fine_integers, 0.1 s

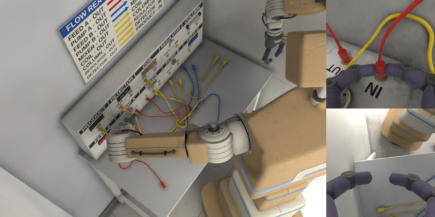R 404 -148 231, -19 -9 -98, -42 91 0, 22, tips 0 -20 130, 0 19 130. L 434 509 36, 59 -12 -80, -50 73 -47, 7, tips 0 12 130, 0 -12 131. Base. Camera -323 472 1390, 50 -8 -86, -31 -95 -9
40445,-14830,23090,6386,-28645,655,2238,0,-1968,12990,0,1929,13025,43413,50913,3616,-8847,24035,-4456,711,0,1208,13001,0,-1163,13096,0,0,0

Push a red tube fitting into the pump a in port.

40460,-14824,23080,6383,-28640,646,2278,0,-1956,12980,0,1989,13002,43698,51103,3742,-8852,23974,-4435,0,0,-692,11601,0,1737,10796,8,5,0
